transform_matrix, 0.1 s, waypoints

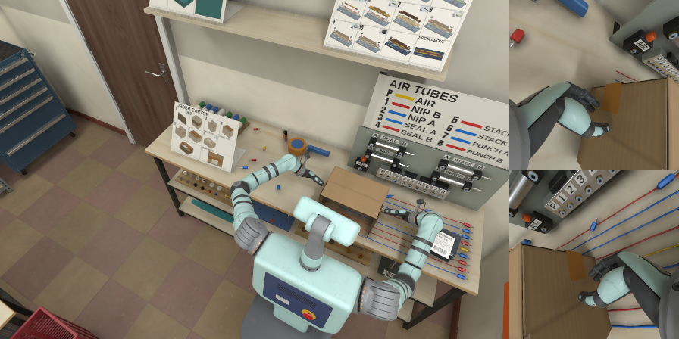R 571 -197 102, -11 97 -23, 60 -12 -79, 32, tips 13 17 104, 18 61 105, 4 62 105. L 583 132 102, -19 -96 -21, -61 -5 79, 32, tips 13 -17 105, 18 -61 106, 3 -61 106. Base. Camera -353 -64 1323, 54 34 -77, 49 -87 -4
right matrix: 0.791 0.603 -0.107 0.571 0.223 -0.121 0.967 -0.197 0.570 -0.789 -0.230 0.102; gripper: 0.032; thumb: 0.013 0.017 0.104; index: 0.018 0.061 0.105; middle: 0.004 0.062 0.105
left matrix: 0.770 -0.608 -0.193 0.583 -0.283 -0.055 -0.958 0.132 0.571 0.792 -0.214 0.102; gripper: 0.032; thumb: 0.013 -0.017 0.105; index: 0.018 -0.061 0.106; middle: 0.003 -0.061 0.106
base: 0.000 0.000 0.000

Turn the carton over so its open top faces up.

right matrix: 0.479 0.873 -0.088 0.571 0.432 -0.147 0.890 -0.197 0.764 -0.465 -0.447 0.103; gripper: 0.031; middle: 0.004 0.061 0.105
left matrix: 0.435 -0.883 -0.176 0.583 -0.467 -0.054 -0.883 0.131 0.770 0.466 -0.436 0.104; middle: 0.003 -0.062 0.106
